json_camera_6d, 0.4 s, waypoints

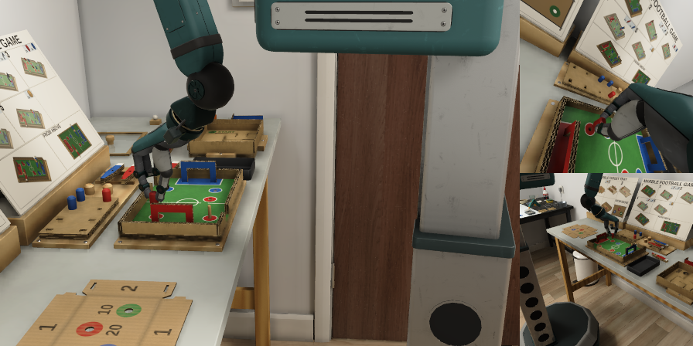R -188 34 1111, -3 93 36, -84 -22 50, 3, tips 15 35 125, 16 60 126, 7 45 63. Base. Camera 463, -2 -94 -33
{"arm": {"position": [-0.188, 0.034, 1.111], "rotation": [-0.545, 0.287, -0.788, -0.838, -0.220, 0.500], "gripper": 0.003, "thumb": [0.015, 0.035, 0.125], "index": [0.016, 0.060, 0.126], "middle": [0.007, 0.045, 0.063]}, "base": [0.000, 0.000, 0.000]}

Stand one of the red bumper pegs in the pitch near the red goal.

{"arm": {"position": [-0.186, 0.042, 1.113], "rotation": [-0.543, 0.286, -0.790, -0.839, -0.217, 0.499], "gripper": 0.000, "thumb": [0.017, 0.052, 0.119], "index": [0.018, 0.044, 0.120], "middle": [0.007, 0.045, 0.063]}, "base": [0.000, 0.000, 0.000]}
